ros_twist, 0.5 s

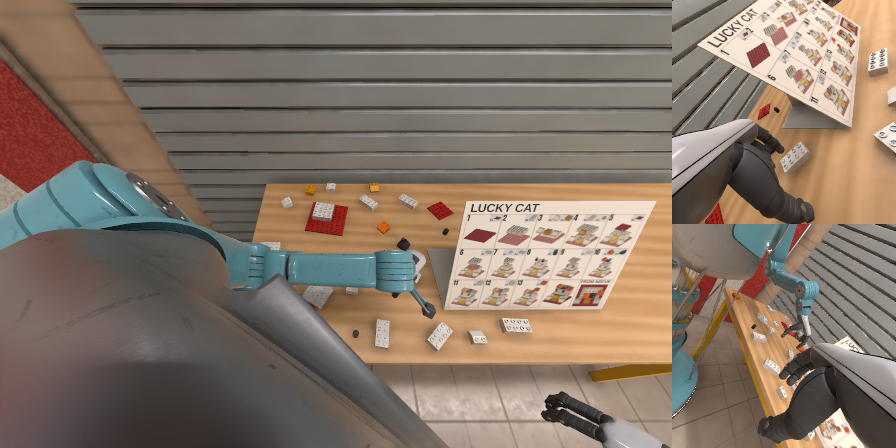R 343 -229 151, 3 17 -98, 17 97 17, 60, tips 15 10 125, 21 84 126, 4 85 125. L 417 121 79, 0 0 -100, -99 -12 0, 53, tips 15 -1 124, 15 -93 125, 6 -44 74. Base. Head 45 52. Camera 101 53 660, 43 43 -79, 71 -71 0

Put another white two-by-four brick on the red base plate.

right_twist: {linear: {x: 0.000, y: 0.000, z: 0.000}, angular: {x: 0.00, y: 0.00, z: 0.00}}
right_gripper: {position: 0.060}
right_thumb: {thumb_x: 0.000, thumb_y: 0.000, thumb_z: 0.000}
right_index: {index_x: 0.000, index_y: 0.000, index_z: 0.000}
right_middle: {middle_x: 0.000, middle_y: 0.000, middle_z: 0.000}
left_twist: {linear: {x: -0.040, y: -0.231, z: -0.018}, angular: {x: 0.01, y: 0.00, z: -0.27}}
left_gripper: {position: 0.053}
left_thumb: {thumb_x: 0.000, thumb_y: 0.000, thumb_z: 0.000}
left_index: {index_x: 0.000, index_y: 0.000, index_z: 0.000}
left_middle: {middle_x: 0.000, middle_y: 0.000, middle_z: 0.000}
cmd_vel: {linear: {x: 0.000, y: 0.000}, angular: {z: 0.000}}
head: {pan: 0.00, tilt: 0.00}
